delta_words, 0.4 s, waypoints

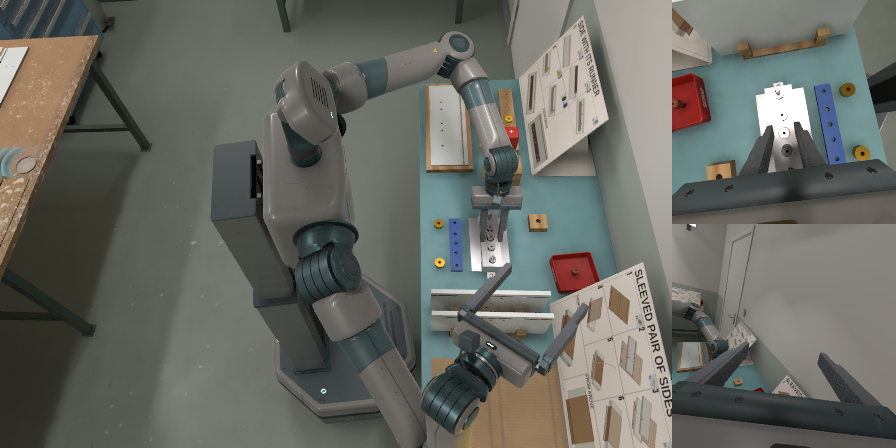R 246 884 371, 68 12 72, 73 -17 -66, 128. L 281 1394 761, -3 95 -32, -100 0 9, 38. Base. Camera 2300, -10 85 51, 99 12 0

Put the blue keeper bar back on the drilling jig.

R right 0 tipaway 0 L left 40 up 40 ccw 1 B500500500
